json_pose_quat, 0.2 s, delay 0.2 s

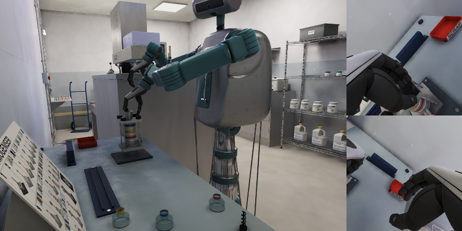R 417 -232 343, 0 0 -100, 100 8 0, 38, tips 14 20 124, 24 73 125, 7 73 125. L 457 -76 209, 0 -1 -100, -100 -6 0, 23, tips 15 -27 124, 24 -67 125, 6 -62 125. Base. Camera 490 1068 393, -20 -96 -18, -98 21 -3
{"right": {"position": [0.417, -0.232, 0.343], "rotation": [0.001, -0.679, -0.734, 0.000], "gripper": 0.038, "thumb": [0.014, 0.020, 0.124], "index": [0.024, 0.073, 0.125], "middle": [0.007, 0.073, 0.125]}, "left": {"position": [0.457, -0.076, 0.209], "rotation": [0.004, 0.727, -0.687, 0.002], "gripper": 0.023, "thumb": [0.015, -0.027, 0.124], "index": [0.024, -0.067, 0.125], "middle": [0.006, -0.062, 0.125]}, "base": [0.000, 0.000, 0.000]}

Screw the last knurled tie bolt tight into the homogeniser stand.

{"right": {"position": [0.417, -0.231, 0.343], "thumb": [0.015, 0.020, 0.124]}, "left": {"position": [0.457, -0.075, 0.208], "rotation": [0.000, 0.434, -0.901, -0.001], "gripper": 0.001, "thumb": [0.019, -0.058, 0.113], "index": [0.022, -0.053, 0.121], "middle": [0.005, -0.049, 0.119]}}
